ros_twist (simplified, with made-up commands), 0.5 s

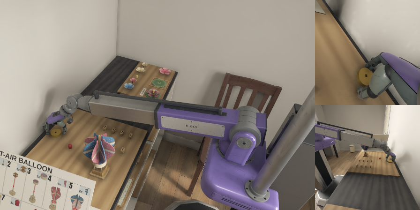R 911 58 30, 0 0 -100, 91 41 0, 63, tips 15 9 122, 24 86 123, 6 87 123, -8 31 78, -18 32 70. Base. Camera 228 800 1026, 17 -76 -63, -94 -32 13

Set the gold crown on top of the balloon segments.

twist: {linear: {x: 0.000, y: 0.000, z: 0.000}, angular: {x: 0.00, y: 0.00, z: 0.00}}
gripper: {position: 0.049}
thumb: {thumb_x: 0.000, thumb_y: 0.008, thumb_z: 0.000}
index: {index_x: 0.000, index_y: -0.017, index_z: 0.000}
middle: {middle_x: 0.000, middle_y: -0.016, middle_z: 0.000}
ring: {ring_x: 0.000, ring_y: 0.000, ring_z: 0.000}
little: {little_x: 0.000, little_y: 0.000, little_z: 0.000}
cmd_vel: {linear: {x: 0.000, y: 0.000}, angular: {z: 0.000}}
